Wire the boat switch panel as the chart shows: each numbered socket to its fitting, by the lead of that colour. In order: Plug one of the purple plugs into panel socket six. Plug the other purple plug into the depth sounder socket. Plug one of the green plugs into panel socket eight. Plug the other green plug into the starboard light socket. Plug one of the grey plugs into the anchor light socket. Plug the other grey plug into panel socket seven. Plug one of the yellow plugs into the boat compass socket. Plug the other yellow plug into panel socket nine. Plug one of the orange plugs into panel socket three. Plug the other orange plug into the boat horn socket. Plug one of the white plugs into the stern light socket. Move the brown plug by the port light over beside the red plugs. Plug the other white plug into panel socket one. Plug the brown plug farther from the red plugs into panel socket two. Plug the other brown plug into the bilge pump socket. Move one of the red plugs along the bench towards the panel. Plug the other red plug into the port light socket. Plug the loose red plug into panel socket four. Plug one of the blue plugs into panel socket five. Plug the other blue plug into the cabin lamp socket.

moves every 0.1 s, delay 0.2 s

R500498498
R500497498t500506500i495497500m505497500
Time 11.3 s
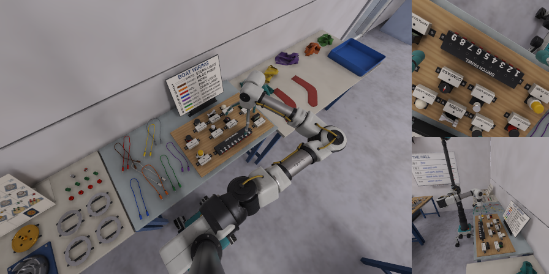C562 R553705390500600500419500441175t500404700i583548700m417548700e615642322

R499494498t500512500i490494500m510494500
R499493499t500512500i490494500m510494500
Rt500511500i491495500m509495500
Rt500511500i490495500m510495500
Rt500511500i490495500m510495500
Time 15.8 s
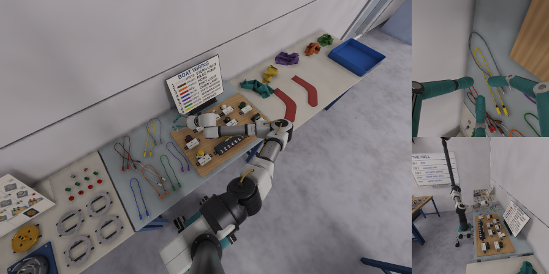C562 R446731394422557524523563426025t500482700i516510700m484510700e588672350

R446469417536454520500
R459474411536452518500e467509514
R473482409535451516500e465506514
R488492413534450513500e465504513
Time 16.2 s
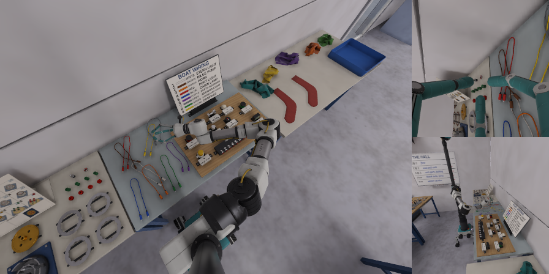C562 R421718369405531497530592475025t500482700i516510700m484510700e577678355

R501502423532451509500e466500513
R512511437530453505500e465496513
R521519452528455500500e466491513
R528523468527458496500e466486513
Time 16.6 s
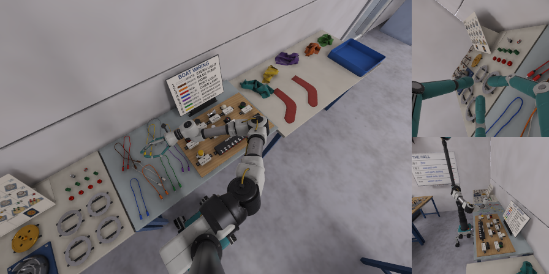C562 R414714340411524460516596522025t500482700i516510700m484510700e565679360

R533527483526462492500e468484512
R535529497525465489500e471485510
R537528508523469487500e472484509
R536524517522472485500e472483508
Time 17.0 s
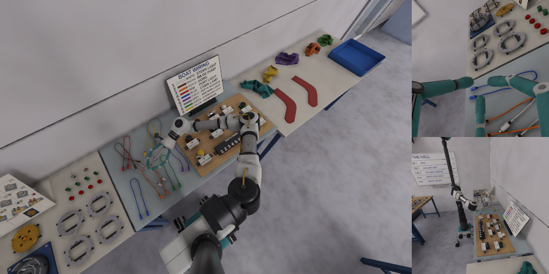C562 R424722322439541432495583555025t500482700i516510700m484510700e554676364

R536520524520476484500e474482507
R533516528519479484500e478485505
R531512530517483485500e481487504
R527508529516486486500e484488503
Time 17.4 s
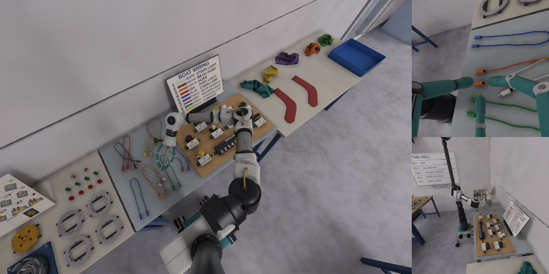C562 R438733325472566430483568571025t500482700i516510700m484510700e545671367

R524504527514488487500e485488503
R520501524511491488500e487490502
R516499519509493490500
R512498514507495492500
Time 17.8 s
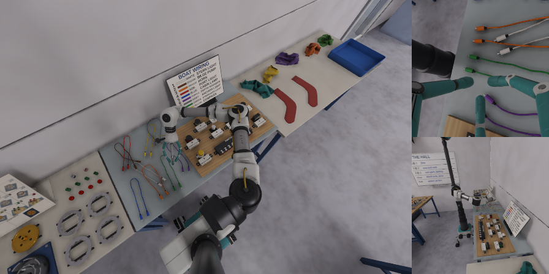C562 R452739337500582443478555580025t500482700i516510700m484510700e539667368

R508499509
hold
R501499501501499499500
hold
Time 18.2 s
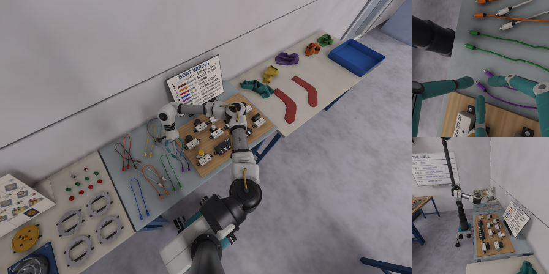C562 R457740344512586451478551583025t500482700i516510700m484510700e536664368

hold
R499513498
R499528498
R500542498
